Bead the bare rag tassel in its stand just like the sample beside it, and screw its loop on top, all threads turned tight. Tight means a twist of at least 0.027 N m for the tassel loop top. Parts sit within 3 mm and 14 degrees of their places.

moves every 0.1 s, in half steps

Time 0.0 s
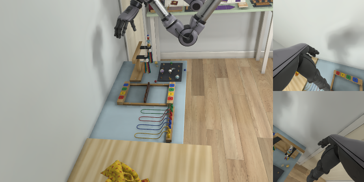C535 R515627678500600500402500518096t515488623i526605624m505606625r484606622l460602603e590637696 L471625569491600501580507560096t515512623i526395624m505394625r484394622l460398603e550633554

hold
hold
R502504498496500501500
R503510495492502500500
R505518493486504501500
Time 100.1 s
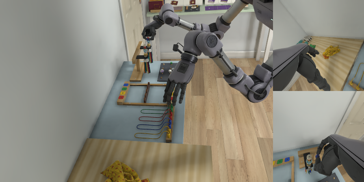C535 R498666623472591470435505576003t516532608i522556610m505543568r488541561l473539555e601659613 L522650455491600499561507579096t515512623i526395624m505394625r484394622l460398603e602657461

hold
hold
hold
hold
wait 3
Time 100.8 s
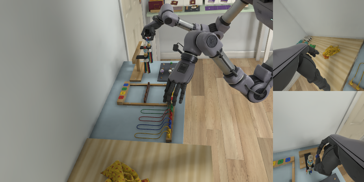C535 R498665622472591470435505576003t516532608i522556610m505543568r488541561l473539555e600659611 L522650455491600499561506579096t515512623i526395624m505394625r484394622l460398603e602657461

R493500495t500503500i500497498
R486500489
R482500483
R482502483
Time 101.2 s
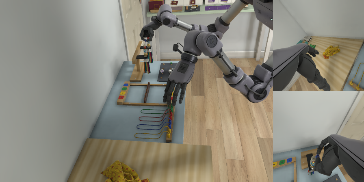C535 R495666620472591470435505576002t515532609i522556610m505543568r488541561l473539555e598658608 L522650455491600499561507579096t515512623i526395624m505394625r484394622l460398603e602657461

R488502490
R491502494
R495504497
R498506498
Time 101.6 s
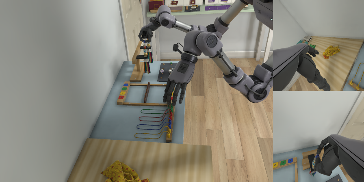C535 R493666619472591470435505576002t515532609i522556610m505543568r488541561l473539555e596658606 L522650455491600499561507579096t515512623i526395624m505394625r484394622l460398603e602657461

R500508500
R502510502
R502514500
R500518500
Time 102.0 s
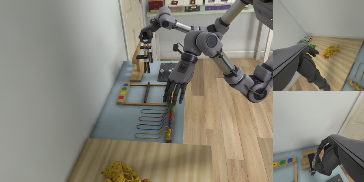C535 R493669619472591470435505576002t515532609i522556610m505543568r488541561l473539555e597659606 L522650455491600499561506579096t515512623i526395624m505394625r484394622l460398603e602657461

R500518500
R500512500
R500506500
hold
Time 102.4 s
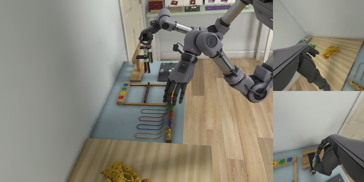C535 R493671619472591470435505576002t515532609i522556610m505543568r488541561l473539555e598659606 L522650455491600499561507579096t515512623i526395624m505394625r484394622l460398603e602657461

hold
hold
hold
hold
Rt500502499i500498499
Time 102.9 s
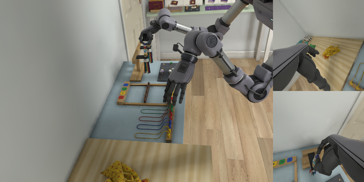C535 R493671619472591470435505576002t515532609i522556610m505543568r488541561l473539555e598659606 L522650455491600499561507579096t515512623i526395624m505394625r484394622l460398603e602657461

Rt500501500i500499500
Rt500499500i500501500
hold
Rt500498500i500501500
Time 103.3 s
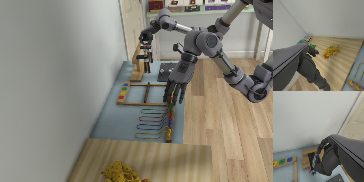C535 R493671619472591470435505576004t515532609i522557610m505543568r488541561l473539555e598659606 L522650455491600499561507579096t515512623i526395624m505394625r484394622l460398603e602657461

Rt500498500i500502500
Rt500497500i500505500m500500502r500499502l500500501
Ri500506500m500500504r500499503l500499503
Rt500499499m500500504r500499504l500499504
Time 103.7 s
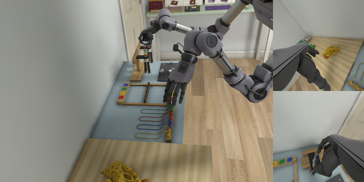C535 R493671619472591470435505576009t515529609i522562610m505543571r489540563l473538557e598659606 L522650455491600499561507579096t515512623i526395624m505394625r484394622l460398603e602657461

Rm500500503
Rm500500502r500500502
Rl500500501
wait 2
R510496508t500499500i500502500
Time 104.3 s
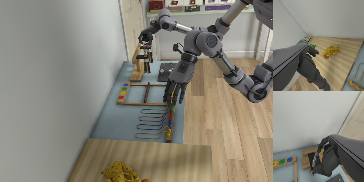C535 R493671619472591470435505576010t515529608i522563610m505543574r489540566l473538559e598659606 L522650455491600499561507579096t515512623i526395624m505394625r484394622l460398603e602657461

R522494518
R541496531502498500500
R556508538506492497500
R564538537511484492500
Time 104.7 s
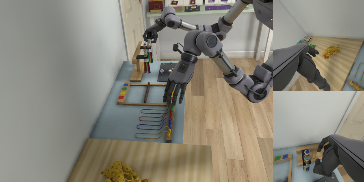C535 R503672626474593472432503573011t515528608i523565610m505543574r489540566l473538559e605661614 L522650455491600499561506579096t515512623i526395624m505394625r484394622l460398603e602657461

R562570527514474489500
R563588522517470491500
R566592524519468490500
R564590524519470492500
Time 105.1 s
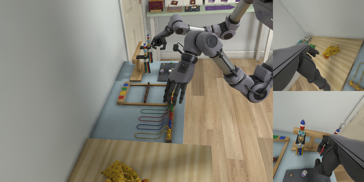C535 R515688630485597479420501560011t515528608i523565610m505543574r489540566l473538559e621663624 L522650455491600499561506579096t515512623i526395624m505394625r484394622l460398603e602657461

R561590523519470492500
R565592522519470494500
R563588521520470496500
R561584521520470496500
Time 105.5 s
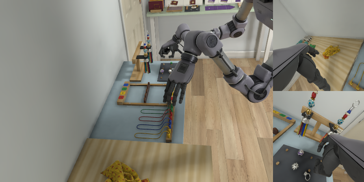C535 R530709636494599492407497537011t515528608i523565610m505543574r489540566l473538559e637663628 L522650455491600499561506579096t515512623i526395624m505394625r484394622l460398603e602657461

R552574518518472499500
R537554513514480499500
R526536507508488498500
R511516502504494499500
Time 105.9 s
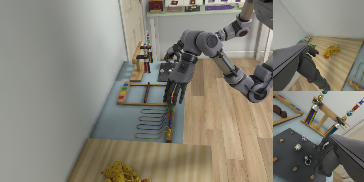C535 R538719639495600500403495524011t515528608i523565610m505543574r489540566l473538559e644663628 L522650455491600499561506579096t515512623i526395624m505394625r484394622l460398603e602657461

hold
hold
hold
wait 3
R502500500500512500500t500498501i500502500
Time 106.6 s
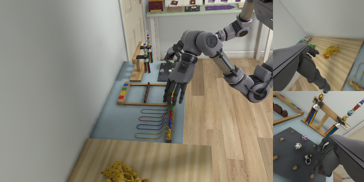C535 R538720639495600501403495525012t515528608i523565610m505543574r489540566l473538559e645663628 L522650455491600499561506579096t515512623i526395624m505394625r484394622l460398603e602657461

R506500499500528500500
R509500496500544500500t500498500
R513500495500554500500
R515500495500558500500
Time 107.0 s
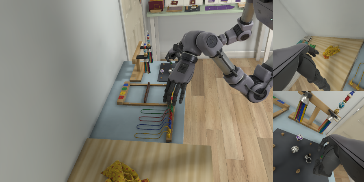C535 R540719639496600502417495556015t515526608i523567610m505543574r489540566l473538559e645666621 L522650455491600499561507579096t515512623i526395624m505394625r484394622l460398603e602657461

R513502495500560500500
R511500496500560500500
R513500495500562498500
R515500495500562498500
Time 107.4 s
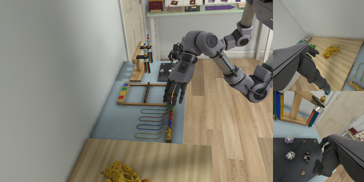C535 R543719638497600503449496586015t515526608i523567610m505543574r489540566l473538559e640670610 L522650455491600499561507579096t515512623i526395624m505394625r484394622l460398603e602657461

R513500495500560498500
R511500496500548498500
R507500497500534500500
R504500499500518500500
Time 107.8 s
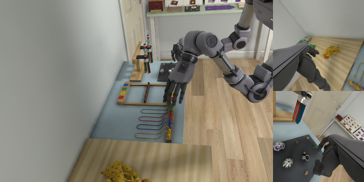C535 R545719637498600503479496598015t515526608i523567610m505543574r489540566l473538559e634671604 L522650455491600499561507579096t515512623i526395624m505394625r484394622l460398603e602657461

hold
hold
hold
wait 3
R494510499
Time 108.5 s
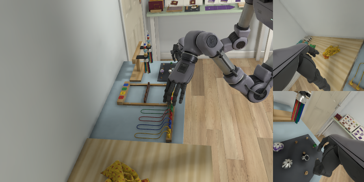C535 R545719637498600503479496598015t515526608i523567610m505543574r489540566l473538559e634671603 L522650455491600499561507579096t515512623i526395624m505394625r484394622l460398603e602657461

R487520496500498500500
R480530494500496500500
R477538494500494498500
R483536495
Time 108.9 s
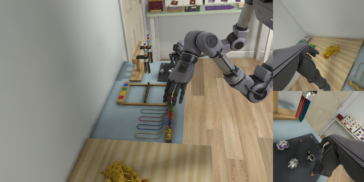C535 R542724636498600503478496597015t515526608i523567610m505543574r489540566l473538559e630671601 L522650455491600499561507579096t515512623i526395624m505394625r484394622l460398603e602657461

R489528498502498500500
R498522498
R500518500
R500510500
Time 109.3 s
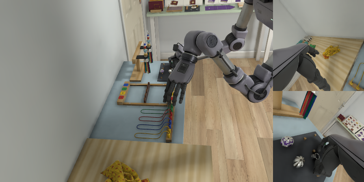C535 R540730636499600504476496597015t515526608i523567610m505543574r489540566l473538559e628671600 L522650455491600499561507579096t515512623i526395624m505394625r484394622l460398603e602657461

hold
hold
R500502500t501502501i500498500
Rt501505501i500495500
Ri499495500
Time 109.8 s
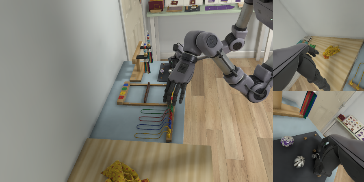C535 R540731636499600504476496597012t515527608i523565610m505543574r489540566l473538559e628671600 L522650455491600499561507579096t515512623i526395624m505394625r484394622l460398603e602657461

Rt500503500i499495499
Rt500499500i500494499
Rt500500499i500497498
Rt501502499i500497498m500500498r500500498l500500498
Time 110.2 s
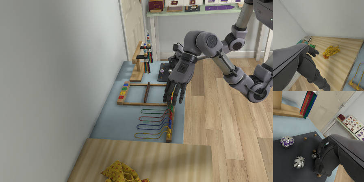C535 R540731636499600504476496597009t515528608i522561610m505543574r489540566l473538559e628671600 L522650455491600499561506579096t515512623i526395624m505394625r484394622l460398603e602657461

Rm500500497r500500497
Rt501504499i500496499m500500497l500500497
Rm500500497r500500497
Rt500503500m500500497r500500497l500500498
